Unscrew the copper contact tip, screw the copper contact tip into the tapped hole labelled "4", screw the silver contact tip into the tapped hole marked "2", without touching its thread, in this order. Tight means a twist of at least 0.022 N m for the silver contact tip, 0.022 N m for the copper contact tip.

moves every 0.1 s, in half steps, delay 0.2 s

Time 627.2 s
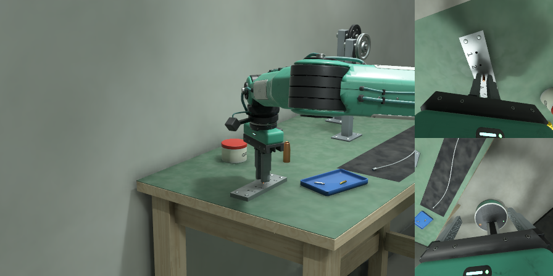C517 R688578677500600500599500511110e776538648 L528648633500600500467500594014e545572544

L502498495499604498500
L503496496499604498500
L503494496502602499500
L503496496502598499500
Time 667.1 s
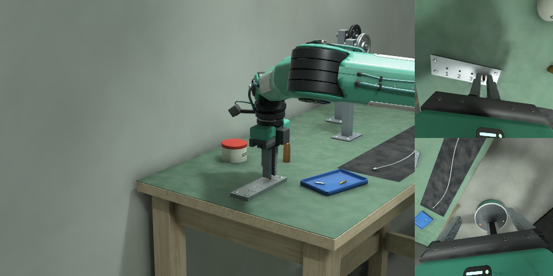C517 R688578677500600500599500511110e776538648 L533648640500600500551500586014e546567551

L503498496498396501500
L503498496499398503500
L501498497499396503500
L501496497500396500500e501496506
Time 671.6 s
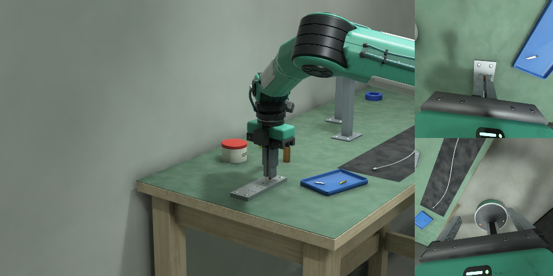C517 R688578677500600500599500511110e776538648 L533648639500600500564500423004e548556555

L501498497500602500500
L501498497499604498500
L501498497499602498500
L501498497500604500500
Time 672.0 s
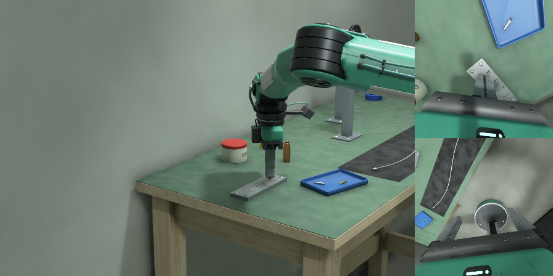C517 R688578677500600500599500511110e776538648 L533648639499600500491500400004e547560553

L501498497502604499500
L501498497500604500500
L501498497500602500500
L501498497500602500500
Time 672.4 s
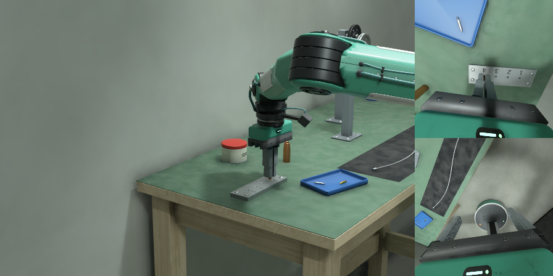C517 R688578677500600500599500511110e776538648 L533648639500600500423500436004e547563552

L501498497500604500500
L501498497500604500500
L501498497500604500500
L501498497500602500500
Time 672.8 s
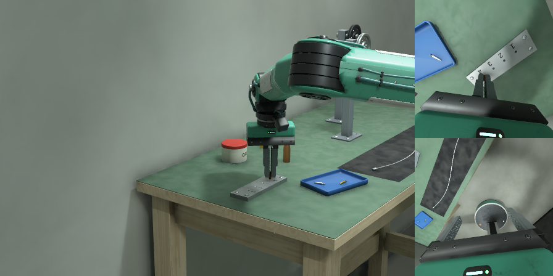C517 R688578677500600500599500511110e776538648 L533648640500600500400500509004e546565551

L501498497500602500500
L501498497500604500500
L501498497501602502500
L501496497501602502500
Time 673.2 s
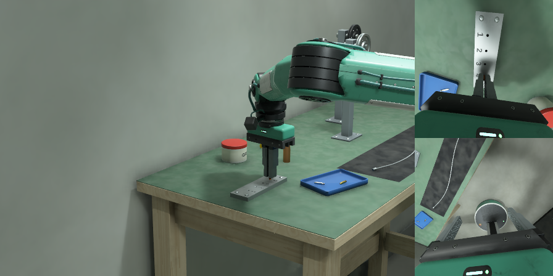C517 R688578677500600500599500511110e776538648 L533648639501600500437501577004e546566551

L501496497500604500500
L501496497500602500500
L501496497500602500500
L501496497500604500500
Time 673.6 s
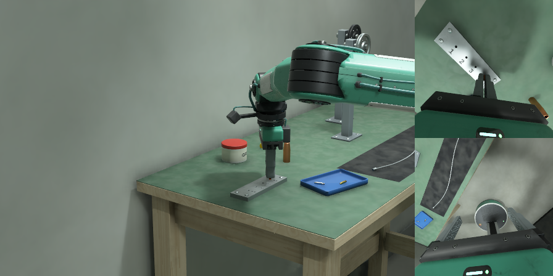C517 R688578677500600500599500511110e776538648 L533648639500600500510500600004e546567550

L501496497500604500500
L501496497500598500500
L501496497500574500500
L501496497500546500500
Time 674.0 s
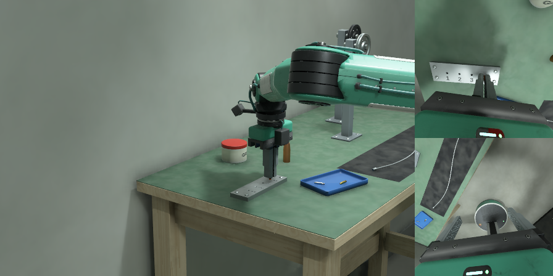C517 R688578677500600500599500511110e776538648 L533648639500600499577500563004e546568550

L501496497500522500500
hold
hold
L502496499501500502510
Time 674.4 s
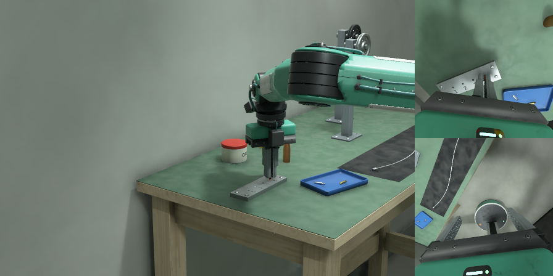C517 R688578677500600500599500511110e776538648 L533648639500600499596500529004e546568550

hold
hold
L501498497
L503498496500494500500
